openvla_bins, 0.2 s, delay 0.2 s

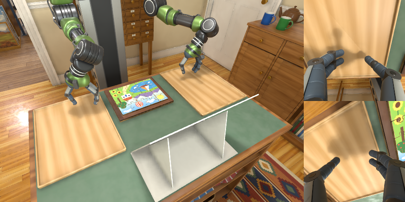R -291 -1 750, -1 73 68, 99 -9 12, 70, tips 0 -44 146, 12 43 147, -12 44 147. L 208 -171 957, -2 74 68, -94 22 -26, 50, tips 0 34 145, 12 -33 147, -12 -33 147. Base. Camera 585, 2 -74 -68

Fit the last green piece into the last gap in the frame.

127 129 127 128 128 128 142 128 128 128 128 128 128 128 128 128 128 128 128 128 128 128 101 128 128 128 128 128 128 128 128 128 128 128 128
